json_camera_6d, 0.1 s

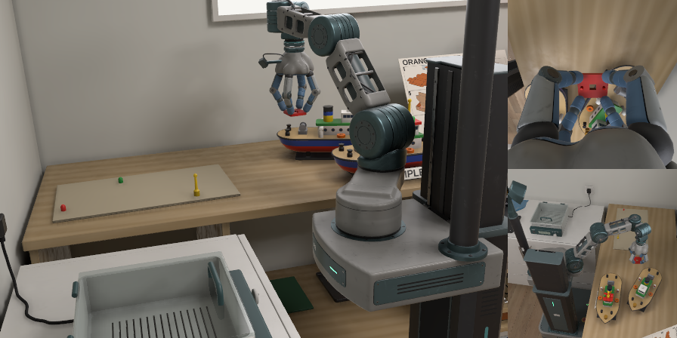R 121 -186 1659, 4 95 32, 41 -31 86, 51, tips 0 -35 158, 36 0 158, 0 35 158, -34 0 158. Base. Camera 557, -4 -94 -32
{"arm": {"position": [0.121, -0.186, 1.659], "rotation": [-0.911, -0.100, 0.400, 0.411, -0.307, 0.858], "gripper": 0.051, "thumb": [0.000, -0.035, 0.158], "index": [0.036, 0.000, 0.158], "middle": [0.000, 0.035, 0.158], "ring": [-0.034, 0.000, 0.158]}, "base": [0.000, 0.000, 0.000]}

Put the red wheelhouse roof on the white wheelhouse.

{"arm": {"position": [0.175, -0.204, 1.684], "rotation": [-0.835, -0.143, 0.531, 0.548, -0.296, 0.783], "gripper": 0.036, "thumb": [0.000, -0.026, 0.155], "index": [0.023, 0.000, 0.153], "middle": [0.000, 0.021, 0.153], "ring": [-0.021, 0.000, 0.153]}, "base": [0.000, 0.000, 0.000]}
